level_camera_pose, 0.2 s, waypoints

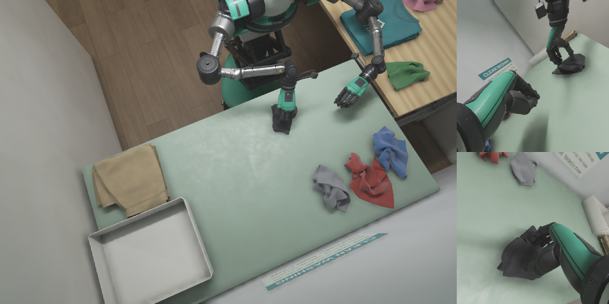R 246 1153 543, 0 100 6, 1 6 -100, 51, tips 15 14 124, 21 80 125, 4 80 125, -13 81 122, -27 83 109. L 475 1129 574, -41 82 -39, 60 57 57, 0, tips 12 -43 123, 22 -50 125, 3 -51 125, -12 -50 122, -27 -53 109. Base. Camera 1206, -2 96 29, 100 2 0
R561788386500600506501506400051t500500500i500500500m500500500r500500500l500500500 L619782393459582461560557557000t500500500i500500500m500500500r500500500l500500500 B500500500

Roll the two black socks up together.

R562785388500600501501501400045t500509499i500496500m500497500r500494500l500495500 Lt500498500i500501500
